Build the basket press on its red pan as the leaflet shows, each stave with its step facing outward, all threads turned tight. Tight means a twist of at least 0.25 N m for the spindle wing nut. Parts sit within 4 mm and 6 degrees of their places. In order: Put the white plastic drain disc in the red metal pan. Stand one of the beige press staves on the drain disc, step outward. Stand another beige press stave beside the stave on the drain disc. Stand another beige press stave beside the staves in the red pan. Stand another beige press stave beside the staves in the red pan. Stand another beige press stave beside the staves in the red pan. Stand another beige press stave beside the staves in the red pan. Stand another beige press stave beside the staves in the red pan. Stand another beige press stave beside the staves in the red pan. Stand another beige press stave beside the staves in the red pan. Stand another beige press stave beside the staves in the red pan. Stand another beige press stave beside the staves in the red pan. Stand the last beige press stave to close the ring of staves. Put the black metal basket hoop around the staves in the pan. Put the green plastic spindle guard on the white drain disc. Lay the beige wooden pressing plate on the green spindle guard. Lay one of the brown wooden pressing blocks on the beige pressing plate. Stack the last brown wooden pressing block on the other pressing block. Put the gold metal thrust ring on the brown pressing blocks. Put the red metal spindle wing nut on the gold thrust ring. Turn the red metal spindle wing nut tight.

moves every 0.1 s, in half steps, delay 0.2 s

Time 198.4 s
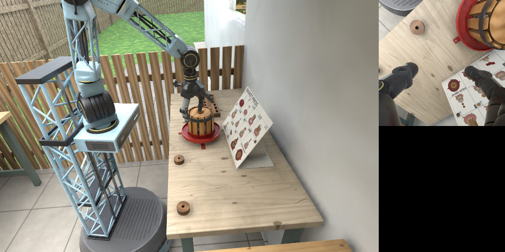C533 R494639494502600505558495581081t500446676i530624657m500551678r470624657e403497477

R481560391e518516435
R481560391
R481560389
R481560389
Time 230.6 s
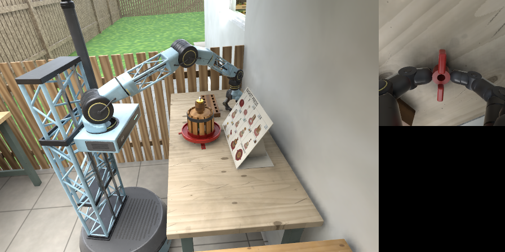C533 R564704614502600499584498445025t500473658i530624657m500522660r470624657e484579549

Rt500509496i500492506m500485493r500492506
Ri500492506r500492506
Ri500492505r500492506
Ri500492505r500492505
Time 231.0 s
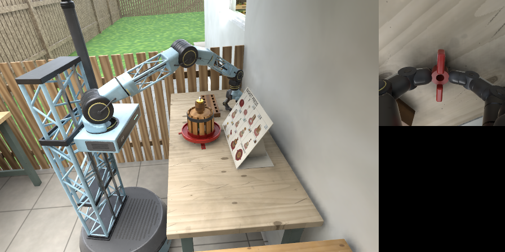C533 R564704614502600499584498445022t500473657i530616664m500519659r470617663e485579549

Ri500492505r500492505
R498498500i500492505r500492505
Ri500492505r500492505
Ri500492505r500492505
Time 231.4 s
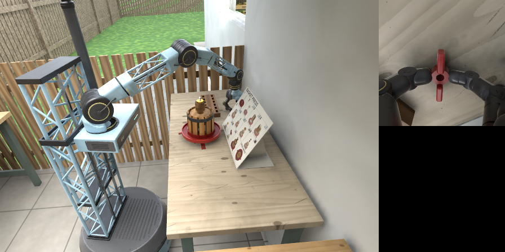C533 R564703613502600499584497445022t500473658i530608669m500519660r470609669e484579549

R496488496i500492504
R492466490500496502500
R479438475500482502500e497440460
R461416455502460502500t500509496i500496502e490406434
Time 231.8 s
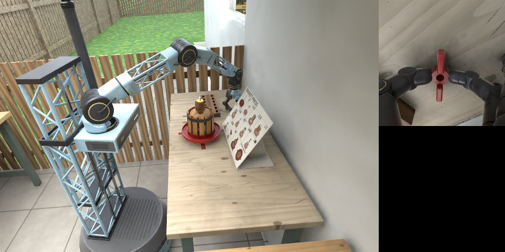C533 R564702613503600498584497445022t500473658i530602673m500519660r470603673e484578549

R448408442502440502500e482394423
R444414440500426502500e478402419
R446420442498420502500e477414419
R446424440498420502500
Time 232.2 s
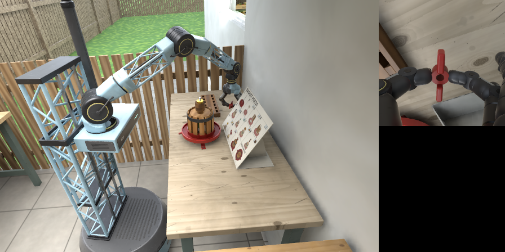C533 R554685604503600500597497477022t500473658i530596676m500519660r470600674e479555533

R444426438500420502500
R444428438500418504500
R444428438498418504500
R444426438498420502500
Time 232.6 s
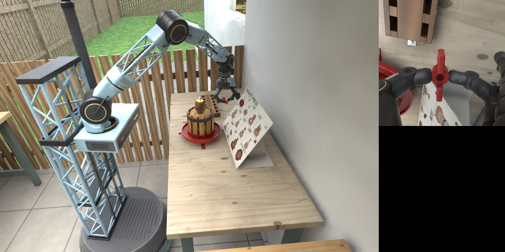C533 R544671593503600501596496529022t500473658i530595676m500519660r470600674e475541520

R444426438498420502500e461448415
R444428438498420502500
R446430438500420502500
R444430440500422504500
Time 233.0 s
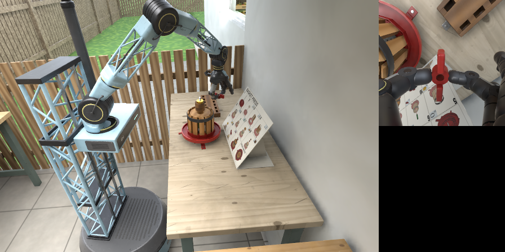C533 R532656579503600502562497578022t500473658i530595676m500519660r470600674e466528502

R446434440498426504500
R450442443498430502500
R450446445498432502500e452472435
R452454445500436502500
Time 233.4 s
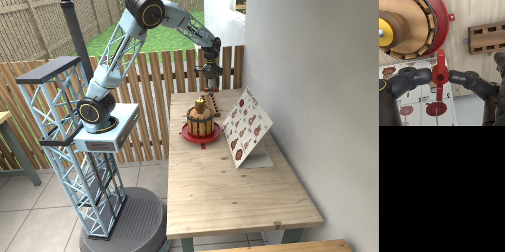C533 R520641566501600502508497600022t500473658i530595676m500519660r470600675e454518486

R454462445500442502500
R454474449498444502500
R461498457498446502500
R471522465500454502500
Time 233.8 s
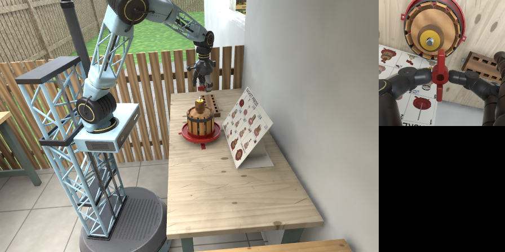C533 R509632555500600503461498592022t500473658i530595676m500519660r470600675e443512473

R485528480500468502500
R492520494500480502500
hold
hold
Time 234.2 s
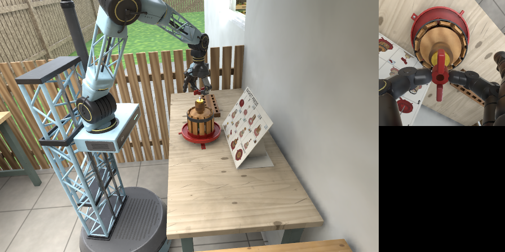C533 R503634547499600502433498574022t500473658i530595676m500519660r470600675e440512466

hold
R500500500
hold
hold
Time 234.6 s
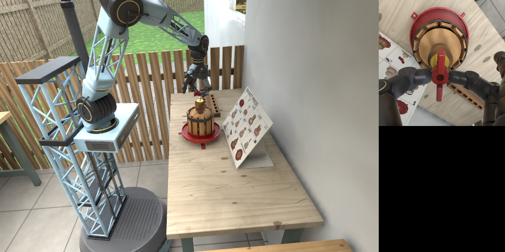C533 R502635548499600502430498572022t500473658i530595676m500519660r470600675e441513465

R500500498
hold
hold
hold
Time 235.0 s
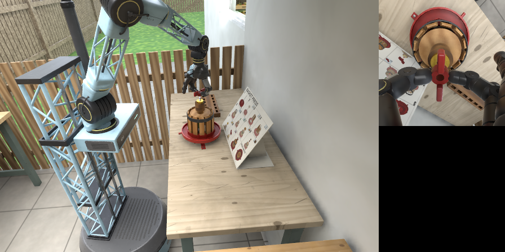C533 R503636547498600502430498572022t500473658i530595676m500519660r470600675e441513465

R500508502
R500518502
R500522502
R500522502
R498520500
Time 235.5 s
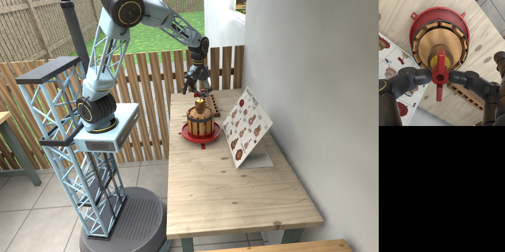C533 R503638548498600502430498572022t500473658i530595676m500519660r470600675e443514465

R500518500
R500510500
hold
hold
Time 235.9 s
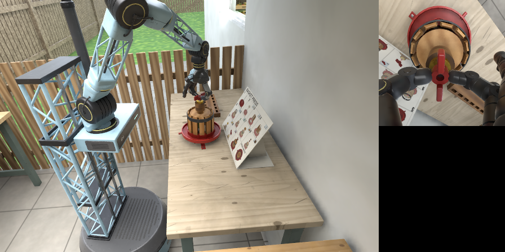C533 R503643548498600502430498572022t500474658i530595676m500519660r470600675e445515466

R500502500500518500500
R500502500500540500500e489490518
R500502500500560500500
R502502500500574500500
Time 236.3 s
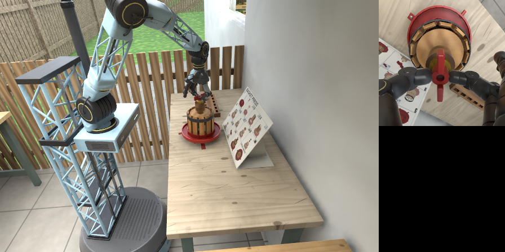C533 R503643548499600502441498581022t500474657i530595676m500519659r470600675e444514468

R502502500498582500500
R502502500500582500500
R502502498500582500500
R502502498500580500500m500486494
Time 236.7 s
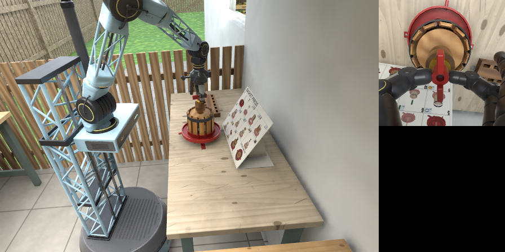C533 R503643548500600502487498599022t500474657i530595676m500519659r470600675e440510474

R502502500500564500500e487492522
R502502498500544500500
R502502498500522500500
hold
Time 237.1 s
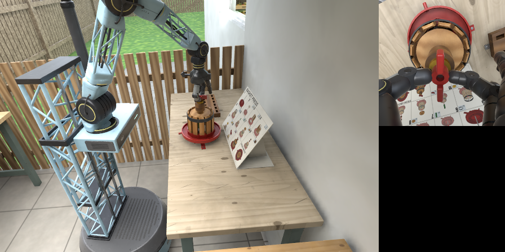C533 R503643548501600502538498592022t500474657i530595676m500519659r470600675e435507481

hold
Rm500487495
R500502500t500502505i500505498m500494503r500504498
Rt500479520i500515492m500521519r500512493
Rt500451522i500524485m500553522r500514491
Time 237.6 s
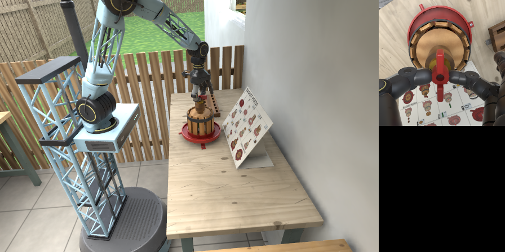C533 R504643548501600502543498590022t500474657i530595676m500519659r470600675e434507482

Rt500440514i500522486m500568513r500519486
Rt500455503i500515488m500552501
Rt500472496i500509493r500511491
Rt500487496m500509497
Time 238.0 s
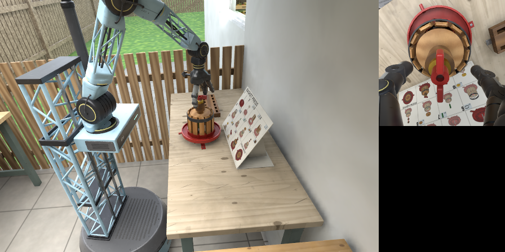C533 R504643548501600502543498590124t500427680i530618662m500574682r470616665e435507482

Rr500503497
R500498502
R502484512
R503470526498500502500r500503497
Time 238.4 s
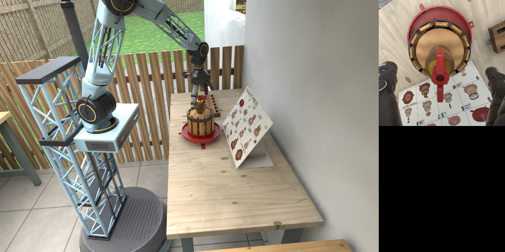C533 R504643548501600502543498590153t500409676i530625657m500590678r470623658e435507482

R505468546496500502500
R508478560
R504488566
R496496564
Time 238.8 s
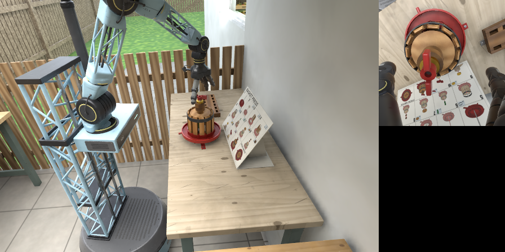C533 R505637557500600500543500590153t500407676i530625657m500590678r470622660e437507486

R496498566500500500500
R508500566
R530502557
R547502543
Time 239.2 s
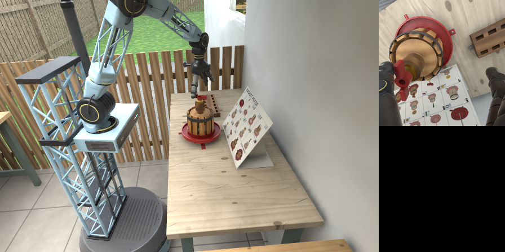C533 R504636569500600500543501590153t500406675i530625657m500590678r470622659e441509491

R561502518t500502501e548530505
R564500492e540526491
R555500462t500502501
R538500445
